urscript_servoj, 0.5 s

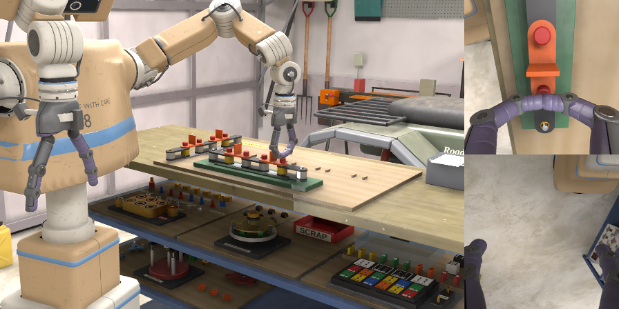R joints -14 141 26 124 -58 39 65, 309 -355 188, 0 0 -100, 0 100 0, 126, tips 0 -74 146, 0 74 147. L joints -47 141 31 95 -57 28 33, 416 403 80, 0 0 -100, 26 97 0, 0, tips 0 6 129, 0 -3 129. Torso joints 467. Base. Camera 928 -1062 469, -40 88 -24, 91 42 1
servoj([-0.2366, 2.4682, 0.4485, 2.1672, -1.0170, 0.6887, 1.1364]) # right
rq_move(0) # right
set_thumb([0.000, -0.074, 0.146]) # right
set_index([0.000, 0.074, 0.147]) # right
servoj([-0.8128, 2.4624, 0.5339, 1.6582, -0.9986, 0.4955, 0.5754]) # left
rq_move(255) # left
set_thumb([0.000, 0.006, 0.129]) # left
set_index([0.000, -0.003, 0.129]) # left
set_torso([0.467])
set_base([0.000, 0.000, 0.0000])

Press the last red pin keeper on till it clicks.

servoj([-0.2470, 2.4748, 0.4497, 2.1557, -1.0146, 0.6909, 1.1329]) # right
servoj([-0.8642, 2.4590, 0.5311, 1.6490, -0.9619, 0.4612, 0.5815]) # left
set_thumb([0.000, -0.013, 0.111]) # left
set_index([0.000, 0.026, 0.100]) # left
set_base([0.000, 0.000, -0.0001])
